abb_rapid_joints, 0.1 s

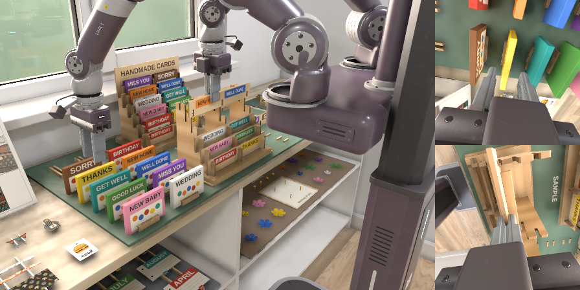R joints -44 35 7 99 -2 40 -44, 364 98 978, 0 -3 -100, 100 0 0, 4. L joints 29 47 19 78 -3 35 -116, 466 423 885, 0 3 -100, -100 -1 0, 36. Torso joints 746. Base. Camera -298 857 1289, 59 -69 -42, -76 -65 1
T_ROB_R: MoveAbsJ [-44.1,35.4,7.1,99.1,-2.4,39.6,-44.0], vmax, fine, tool0;
T_ROB_R: g_MoveTo 3.8;
T_ROB_L: MoveAbsJ [29.1,47.1,19.1,77.9,-2.9,34.7,-116.2], vmax, fine, tool0;
T_ROB_L: g_MoveTo 35.5;
Set_torso [745.7];
Set_base [0.0,0.0,0.0];

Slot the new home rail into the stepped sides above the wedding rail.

T_ROB_R: MoveAbsJ [-43.8,38.4,8.6,98.2,-2.7,35.9,-44.0], vmax, fine, tool0;
T_ROB_R: g_MoveTo 0.0;
Set_base [-0.1,0.1,0.0];
